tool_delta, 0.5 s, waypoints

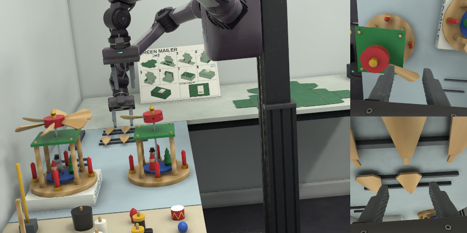R -272 592 2133, 5 76 -64, 100 0 8, 58. L -189 326 1629, 0 100 0, -100 0 -2, 40. Base. Camera 649, -2 26 96, 100 9 0

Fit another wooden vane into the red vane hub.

R498501550501500501500 L500500500500500500500 B500500500
